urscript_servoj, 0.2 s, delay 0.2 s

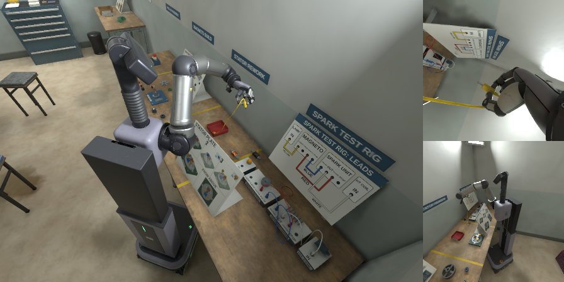R joints 158 -7 -20 101 -55 -97 59, 316 -369 450, -86 -21 -46, 12 -97 22, 3, tips 16 27 90, 15 47 92, 6 38 52, -9 37 46. Torso joints 834. Base. Camera -432 -428 986, 66 19 -73, 30 -95 3
servoj([2.7620, -0.1230, -0.3423, 1.7579, -0.9634, -1.6975, 1.0382])
rq_move(246)
set_thumb([0.016, 0.027, 0.090])
set_index([0.015, 0.047, 0.092])
set_middle([0.006, 0.038, 0.052])
set_ring([-0.009, 0.037, 0.046])
set_torso([0.834])
set_base([0.000, 0.000, 0.0000])

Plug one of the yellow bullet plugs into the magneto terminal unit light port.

rq_move(255)
set_thumb([0.016, 0.034, 0.088])
set_index([0.017, 0.041, 0.088])
